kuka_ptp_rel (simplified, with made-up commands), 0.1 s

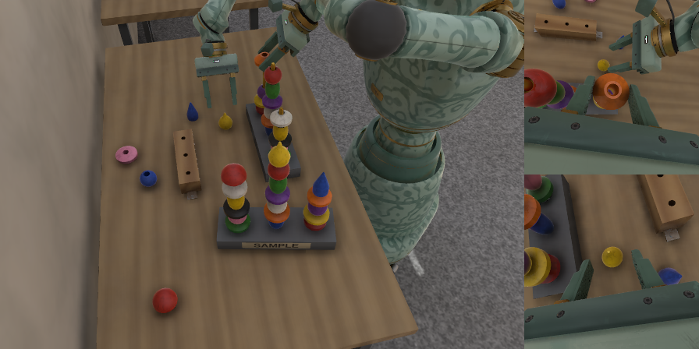R joints 90 44 -96 89 124 -51 -34, 568 -120 71, 12 64 -76, 98 -20 -2, 58. L joints 121 4 -104 117 87 -90 129, 461 -77 211, 61 -20 -77, -32 -95 0, 49. Torso joints 246. Base. Camera 768 720 826, -22 -58 -78, -93 36 0

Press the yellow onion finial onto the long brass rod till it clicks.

R: PTP_REL {A1 -0.60, A2 -0.39, A3 0.30, A4 -0.90, A5 0.60, A6 -0.44, A7 -1.16}
L: PTP_REL {A1 -0.01, A2 -0.05, A3 0.00, A4 -0.20, A5 0.17, A6 0.03, A7 -0.13}
L: GRIP(47.0)
